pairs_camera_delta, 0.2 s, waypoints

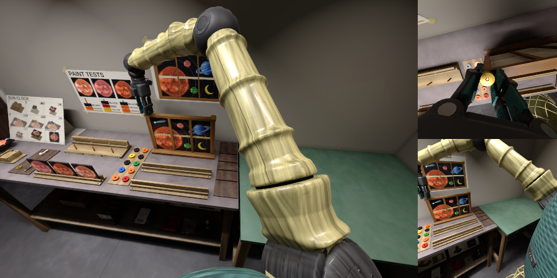R -334 -155 863, 0 80 60, 80 36 -48, 27. Base. Head -38 37. Camera 661, 0 -80 -60

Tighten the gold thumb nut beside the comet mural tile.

position x=-1 y=+1 z=+0 rotation rx=+0.3 ry=+21.6 rz=+16.3 grip=-6 | base forward=+0 left=+0 turn_left=+0.0
